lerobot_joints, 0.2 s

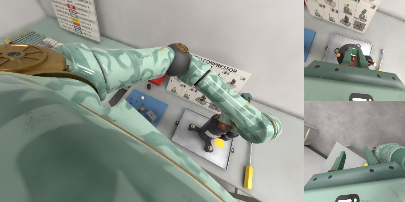R joints 42 80 -51 107 111 -125 8, 327 -515 320, -19 -31 -93, -87 50 1, 55. L joints 74 -3 -102 84 79 -110 -31, 452 -46 260, 50 18 -85, 34 -94 0, 17. Torso joints 486. Base. Head 44 59. Camera 75 47 748, 37 36 -86, 69 -72 0
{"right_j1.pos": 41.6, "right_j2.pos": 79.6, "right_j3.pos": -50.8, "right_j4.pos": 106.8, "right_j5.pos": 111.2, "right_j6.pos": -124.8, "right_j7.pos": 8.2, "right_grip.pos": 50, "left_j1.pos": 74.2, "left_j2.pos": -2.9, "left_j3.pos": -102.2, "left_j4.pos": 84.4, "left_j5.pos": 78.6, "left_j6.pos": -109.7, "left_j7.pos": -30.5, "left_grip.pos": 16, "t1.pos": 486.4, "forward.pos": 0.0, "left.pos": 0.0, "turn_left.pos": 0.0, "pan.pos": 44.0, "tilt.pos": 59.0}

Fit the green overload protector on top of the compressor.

{"right_j1.pos": 41.6, "right_j2.pos": 79.6, "right_j3.pos": -50.8, "right_j4.pos": 106.8, "right_j5.pos": 111.2, "right_j6.pos": -124.8, "right_j7.pos": 8.2, "right_grip.pos": 50, "left_j1.pos": 73.8, "left_j2.pos": -3.1, "left_j3.pos": -102.4, "left_j4.pos": 83.9, "left_j5.pos": 78.0, "left_j6.pos": -109.2, "left_j7.pos": -30.8, "left_grip.pos": 0, "t1.pos": 486.4, "forward.pos": 0.0, "left.pos": 0.0, "turn_left.pos": 0.0, "pan.pos": 43.9, "tilt.pos": 59.0}
